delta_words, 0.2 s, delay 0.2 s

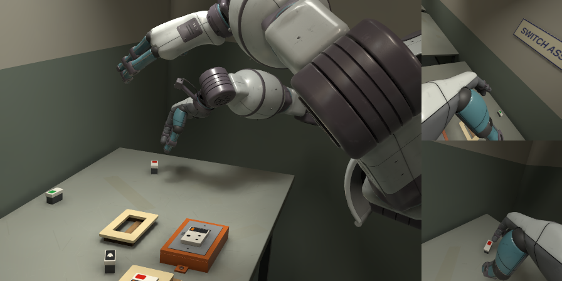R -100 454 1484, -41 91 -9, -22 -1 98, 36, tips 21 19 153, 21 97 154, 9 55 93. L -105 156 1086, -38 55 74, 77 -26 59, 119, tips 21 14 152, 30 -130 154, 6 -130 154. Base. Camera 1420, 2 28 96, 100 -7 0

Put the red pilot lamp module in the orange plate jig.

R left 20 down 22 away 57 tipaway 1 cw 8 tipright 1 close 1t500500500i500500500m500500500 L right 0
